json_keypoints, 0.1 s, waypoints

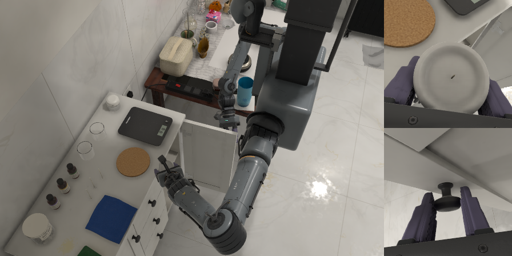R 195 -93 192, -39 70 -60, 86 4 -51, 34. L 378 288 430, 49 -54 -68, -74 -67 0, 69. Base. Camera -2 942 1784, 21 -53 -82, -94 -35 -1
{"right": {"points": [241.3, -177.0, 264.4, 171.6, -94.1, 206.0, 218.1, -92.1, 178.5]}, "left": {"points": [318.8, 353.2, 512.2, 344.7, 258.4, 430.3, 410.3, 318.1, 430.0]}, "base": [0.0, 0.0, 0.000]}

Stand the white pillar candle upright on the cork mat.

{"right": {"points": [241.1, -178.0, 264.7, 186.8, -94.1, 197.5, 204.5, -93.5, 187.1]}, "left": {"points": [362.9, 355.5, 538.1, 391.7, 263.6, 456.3, 451.1, 316.6, 456.3]}, "base": [0.0, -0.1, 0.000]}
